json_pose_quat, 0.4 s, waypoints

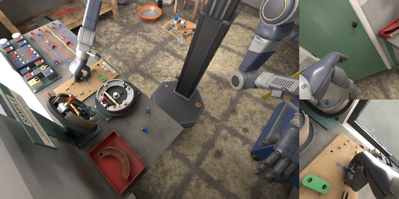R 522 -424 -2, 0 0 -100, 99 -14 0, 6, tips 17 32 107, 18 62 108, 6 44 75, -10 40 66, -22 39 60. L 442 404 164, 29 0 -96, -96 0 -29, 96, tips 15 12 123, 21 -106 124, 4 -106 125, -13 -107 122, -28 -104 102. Base. Camera 700 138 640, -40 -27 -88, -59 81 2
{"right": {"position": [0.522, -0.424, -0.002], "rotation": [0.001, -0.756, -0.654, 0.000], "gripper": 0.006, "thumb": [0.017, 0.032, 0.107], "index": [0.018, 0.062, 0.108], "middle": [0.006, 0.044, 0.075], "ring": [-0.010, 0.040, 0.066], "little": [-0.022, 0.039, 0.060]}, "left": {"position": [0.442, 0.404, 0.164], "rotation": [0.105, -0.700, 0.698, -0.105], "gripper": 0.096, "thumb": [0.015, 0.012, 0.123], "index": [0.021, -0.106, 0.124], "middle": [0.004, -0.106, 0.125], "ring": [-0.013, -0.107, 0.122], "little": [-0.028, -0.104, 0.102]}, "base": [0.000, 0.000, 0.000]}

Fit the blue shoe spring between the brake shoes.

{"right": {"position": [0.522, -0.424, -0.003], "rotation": [0.001, -0.756, -0.655, 0.000], "gripper": 0.000, "thumb": [0.017, 0.037, 0.107], "index": [0.018, 0.057, 0.108], "little": [-0.021, 0.039, 0.060]}, "left": {"position": [0.443, 0.404, 0.164]}}
